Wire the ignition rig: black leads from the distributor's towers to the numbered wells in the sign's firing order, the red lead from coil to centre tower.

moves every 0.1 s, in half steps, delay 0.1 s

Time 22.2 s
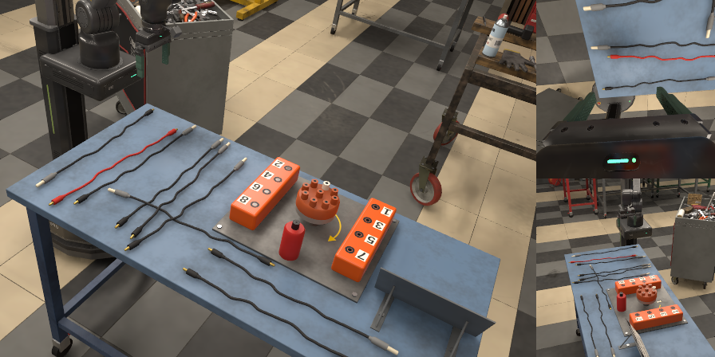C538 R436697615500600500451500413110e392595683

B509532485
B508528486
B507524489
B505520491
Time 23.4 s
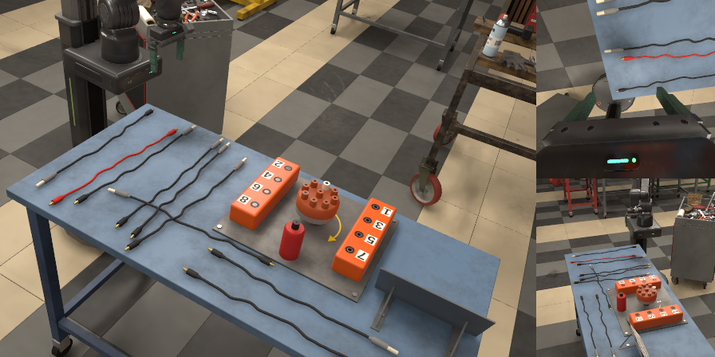C538 R444697625500600500445500416110e406595697

B506507492
B509512487
B512517481
B515520476
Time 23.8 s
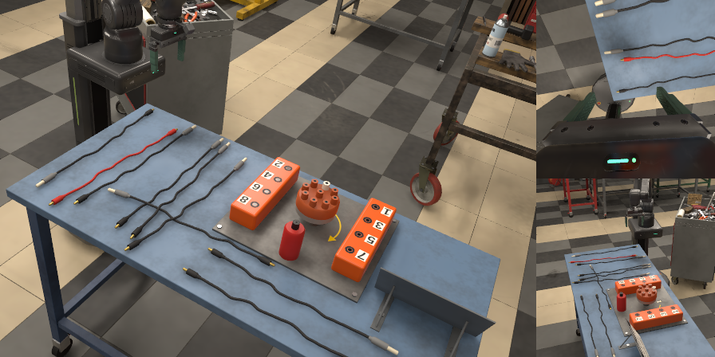C538 R445698624500600500443500418110e409595697

B518524472
B521527467
B524531462
B526534459
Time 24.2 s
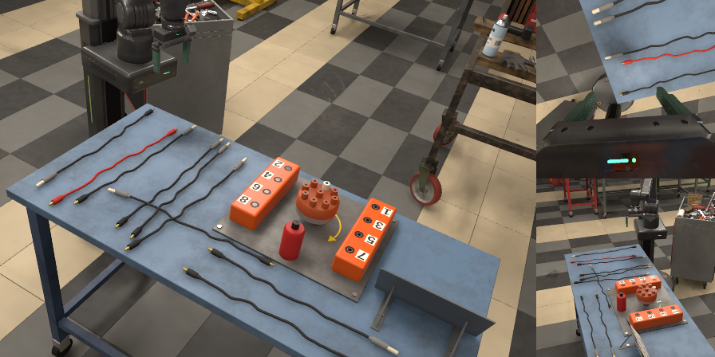C538 R448697623500600500435500424110e418595699

B529538455
B532541451
B534544447
B536546444
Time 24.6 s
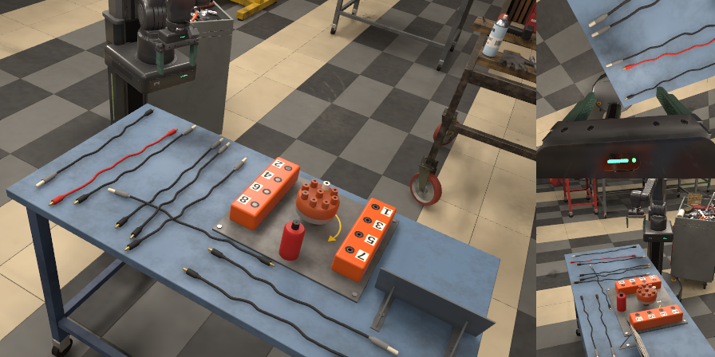C538 R453697620500600500425500434110e433595699

B538548441
B540550439
B542552437
B544554435
